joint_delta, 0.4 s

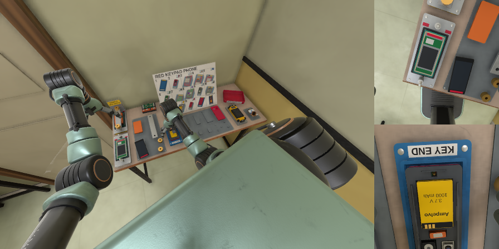R joints 16 -5 87 -5 -103 -75, 506 -204 46, 0 0 -100, 26 97 0, 126, tips 0 -74 146, 12 70 147, -12 70 147. L joints 52 -18 63 -12 -116 99, 626 89 244, 0 0 -100, 0 -100 0, 126, tips 0 75 145, 12 -74 147, -12 -74 147. Torso joints 823. Base. Head -35 55. Camera 114 -42 735, 46 -32 -82, -57 -82 0

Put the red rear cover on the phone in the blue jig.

R499526518526483498484t500510500i500491499m500492499 L500499500499500500500 B500500500 E501500
